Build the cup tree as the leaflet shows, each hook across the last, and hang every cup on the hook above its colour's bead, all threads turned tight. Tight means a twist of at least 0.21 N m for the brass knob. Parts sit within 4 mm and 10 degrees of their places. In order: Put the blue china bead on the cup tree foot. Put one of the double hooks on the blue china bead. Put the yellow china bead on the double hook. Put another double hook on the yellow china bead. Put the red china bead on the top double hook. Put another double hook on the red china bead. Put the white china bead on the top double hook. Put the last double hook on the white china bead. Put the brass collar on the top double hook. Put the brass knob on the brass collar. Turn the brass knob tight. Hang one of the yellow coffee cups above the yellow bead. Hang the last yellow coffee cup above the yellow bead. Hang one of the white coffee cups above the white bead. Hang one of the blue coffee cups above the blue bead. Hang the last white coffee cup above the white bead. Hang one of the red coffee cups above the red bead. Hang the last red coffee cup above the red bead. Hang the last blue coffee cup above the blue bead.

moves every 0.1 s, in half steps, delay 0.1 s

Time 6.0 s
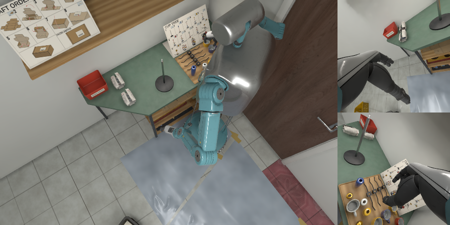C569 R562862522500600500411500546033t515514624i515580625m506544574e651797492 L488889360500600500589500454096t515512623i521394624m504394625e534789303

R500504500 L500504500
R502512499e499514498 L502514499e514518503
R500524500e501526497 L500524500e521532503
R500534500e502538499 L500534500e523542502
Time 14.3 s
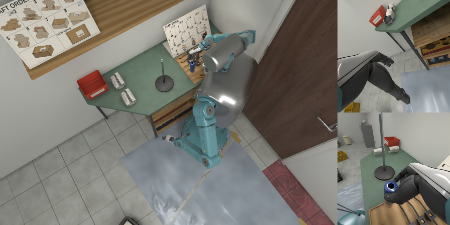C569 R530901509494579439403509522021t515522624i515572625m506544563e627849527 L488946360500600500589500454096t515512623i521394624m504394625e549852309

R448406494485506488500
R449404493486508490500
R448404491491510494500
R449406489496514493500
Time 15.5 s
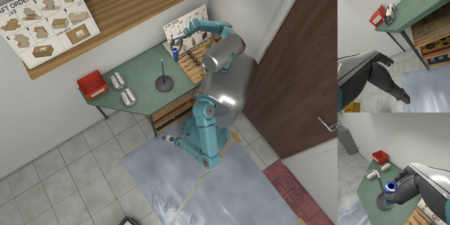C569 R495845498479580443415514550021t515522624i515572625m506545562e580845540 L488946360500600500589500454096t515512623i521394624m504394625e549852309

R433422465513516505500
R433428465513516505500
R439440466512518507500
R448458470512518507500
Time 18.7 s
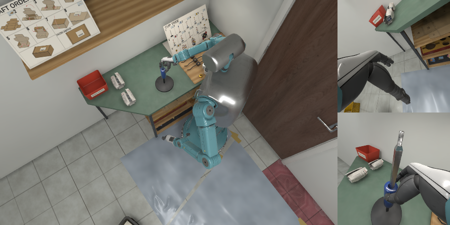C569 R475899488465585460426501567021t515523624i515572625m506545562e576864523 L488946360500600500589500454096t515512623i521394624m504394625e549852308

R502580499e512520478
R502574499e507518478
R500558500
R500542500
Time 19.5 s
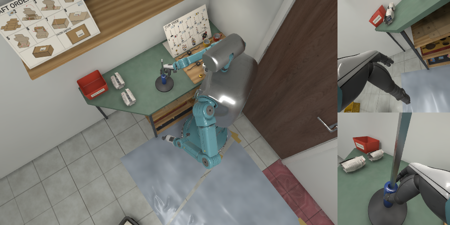C569 R475919487465584460426501567021t515523624i515572625m506545562e578869517 L488946360500600500589500454096t515512623i521394624m504394625e549852309

hold
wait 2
Rt500509498i501491499
Rt500503500i500497500
Rt500499500i500501500
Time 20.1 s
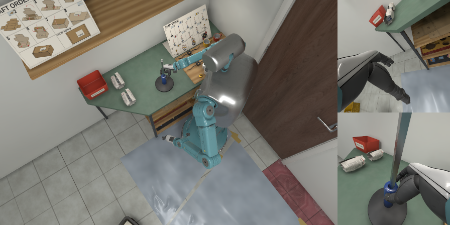C569 R475919487465584460426501567022t514522624i514573625m506545562e578869517 L488946360500600500589500454096t515512623i521394624m504394625e549852309

Rt500499500
Rt500498500i500502500
Rt501498500
hold
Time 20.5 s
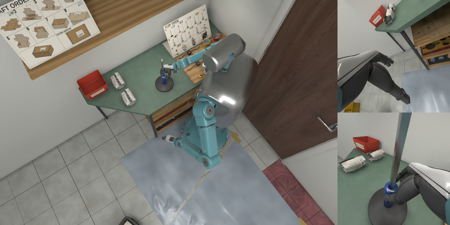C569 R475919487465584460426501567025t514520625i514575625m506545562e578869517 L488946360500600500589500454096t515512623i521394624m504394625e549852309

Ri501499500
R501500502t500497500i500501500m500499504
R506488506t500494500i500505500m500498507
R511474512i500505500m500498508
R518462519m500500506
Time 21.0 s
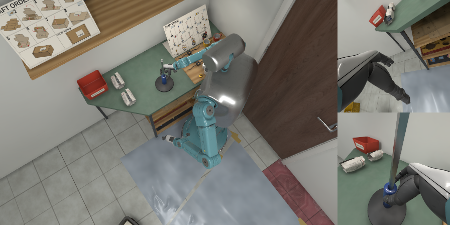C569 R476916489465584460426501567031t515515625i515579625m506543569e579868519 L488946360500600500589500454096t515512623i521394624m504394625e549852309

R520454523t500502500i500499500m500501506
R521450524502506499500t501507500i501494500m500501503
R524450525501514497500t500503500i500498500m500500502e517482525
R532456534501524497500t500504500i500497500
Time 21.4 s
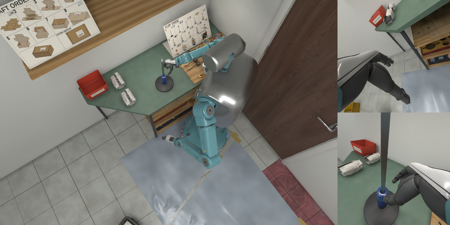C569 R480906494463585462429501570026t515518625i515576625m506544574e583864524 L488946360500600500589500454096t515512623i521394624m504394625e549852309

R542466544502532496500t500499500i500501500
R550484553502536496500
R552496556502538496500
R552508559501538494500t500499500
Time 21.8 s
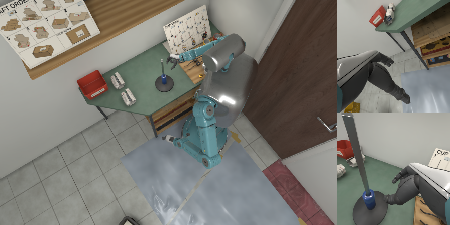C569 R490902505457586473448502586027t515517625i515576625m506543574e591864526 L488946360500600500589500454096t515512623i521394624m504394625e549852309

R550512560502538496500e534496504
R549518561502538496500
R549522561502538496500
R549524561502538496500
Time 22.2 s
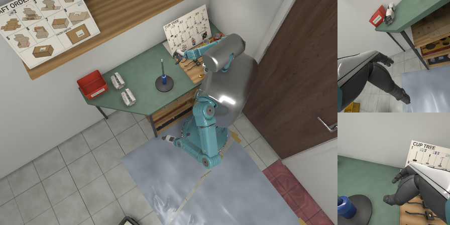C569 R500905518454588486474502596028t515517625i515577625m506543574e598863526 L488946360500600500589500454096t515512623i521394624m504394625e549852309

R549526561503538498500
R547528562503538498500e522500497
R546532565503538498500e518498498
R547534567502538499500e517500496
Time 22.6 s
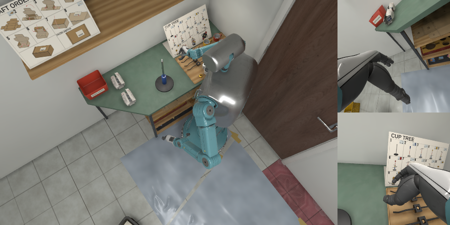C569 R510911532453588500501500600028t515517625i515577625m506543574e603863525 L488946360500600500589500454096t515512623i521394624m504394625e549852309

R550534567502538499500e518502495
R552536571502538499500e516502494
R552538574502538499500e511502495
R548544571500538500500e506504491
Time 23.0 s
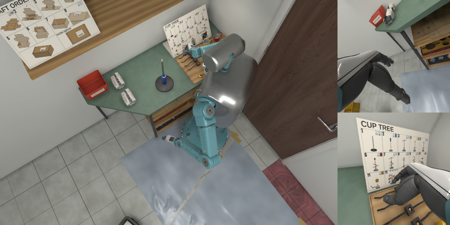C569 R521918547455589513528500596028t515517625i515577625m506543574e606864524 L488946360500600500589500454096t515512623i521394624m504394625e549852309

R546548565500536500500e499510488
R537552552500532500500e490514485
R527552537501528502500e483518482
R513544520501520502500
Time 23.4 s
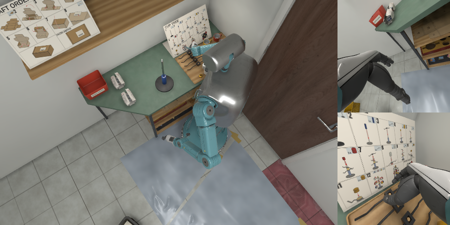C569 R529929559459588523550500587028t515517625i515577625m506543574e605866521 L488946360500600500589500454096t515512623i521394624m504394625e549852309

R506534508500512500500
R501518502
hold
hold
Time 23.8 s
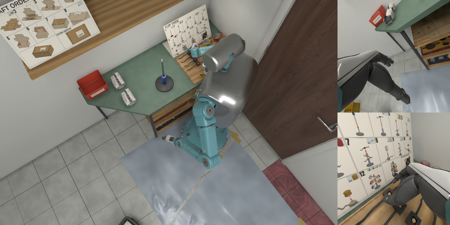C569 R530934560460588526555500584028t515517625i515577625m506543574e603868519 L488946360500600500589500454096t515512623i521394624m504394625e549852309

R501510497
R501520497
R501530497
R501534497
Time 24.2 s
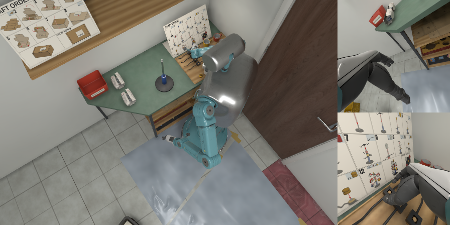C569 R530937560461588525554500584028t515517625i515577625m506543574e602869517 L488946360500600500589500454096t515512623i521394624m504394625e549852309

R501530497
R500522500
hold
R500504500
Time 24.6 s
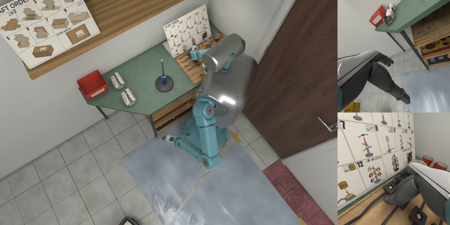C569 R530942560461588525554500584028t515517625i515577625m506543574e600871516 L488946360500600500589500454096t515512623i521394624m504394625e549852309

R500500500
R500500500t500505500i500495500
hold
Rt500505500
Rt500505500i500496500
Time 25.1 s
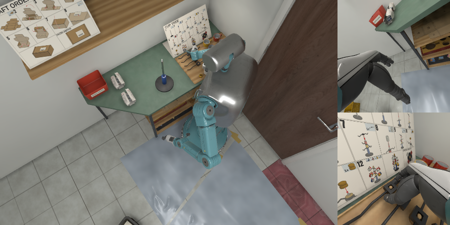C569 R530942560461588525554500584021t515522625i515572625m506543574e600871516 L488946360500600500589500454096t515512623i521394624m504394625e549852309

Rt500504500i500496500
Rt500505500i500496500
Rt500502499i500498499
Rt500507498i501493498m500500498
Rt500512497i501488497m500500497
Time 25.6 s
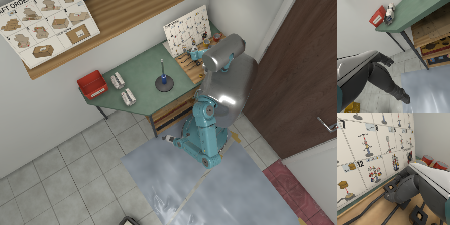C569 R530942560461588525554500584018t515524624i515570625m506543574e600871516 L488946360500600500589500454096t515512623i521394624m504394625e549852309

Rt501513497i501488497m500500497
Rm500500497
Rm500500497
Rm500500497
Ri502488498m500500497
hold
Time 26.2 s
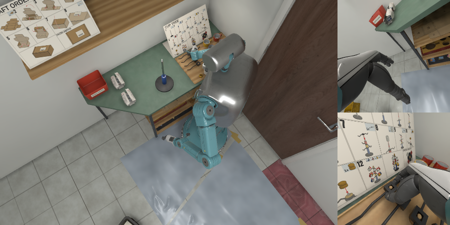C569 R530942560461588525554500584016t515525624i515569625m506543568e600871516 L488946360500600500589500454096t515512623i521394624m504394625e549852309

R500498500m500500497
R500484500
R500468500
R499448498t501513497i501487497m500501498e516484520
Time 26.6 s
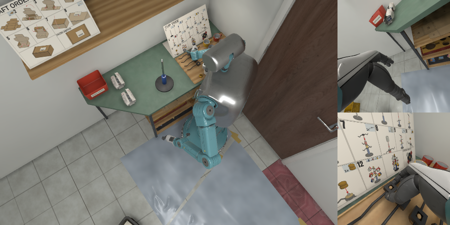C569 R530940560460588525554500584016t515525624i516569625m506543565e601870516 L488946360500600500589500454096t515512623i521394624m504394625e549852309

R498432494499498498500e520480525
R495416482494494499500e523476528
R492406470492490498500e523474528
R489402462490488499500e518474527
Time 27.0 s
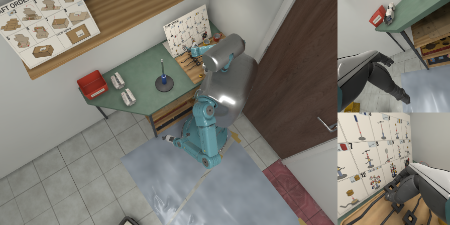C569 R529925557460589522552502585017t515525624i515569625m506544563e606865522 L488946360500600500589500454096t515512623i521394624m504394625e549852309

R487404456490488499500e508478523
R485406450490488499500e501482519
R483406446490488499500e491488516
R484408443491488501500e483492514
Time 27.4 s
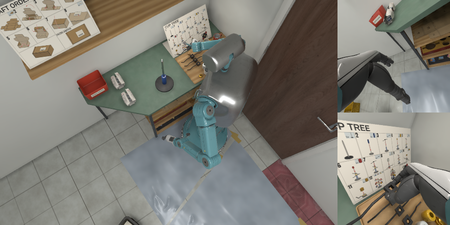C569 R527905547459590513545508589017t515525624i515569625m506544563e607861526 L488946360500600500589500454096t515512623i521394624m504394625e549852309

R484412441491486501500
R483418439491486501500
R481424436491484501500e458476531
R479432437494484502500e448420576
